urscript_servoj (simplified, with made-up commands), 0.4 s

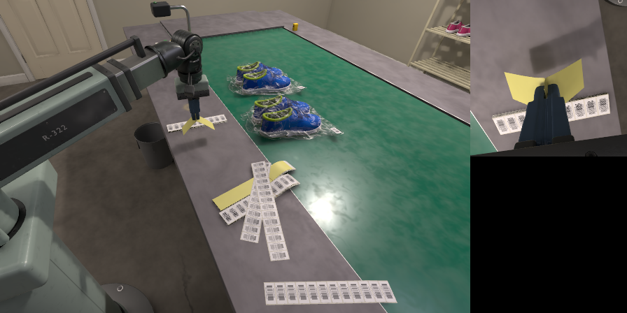R joints -22 100 17 63 0 -100 -60, 579 219 879, 0 0 -100, -99 14 0, 2. Camera 409 -478 1339, 30 68 -67, 91 -40 1
servoj([-0.3922, 1.7394, 0.017, 0.063, -0.0007, -1.7377, -1.0397])
rq_move(250)

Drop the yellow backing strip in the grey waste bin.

servoj([-0.4395, 1.7897, 0.016, 0.062, 0.0001, -1.7890, -0.9916])
rq_move(242)
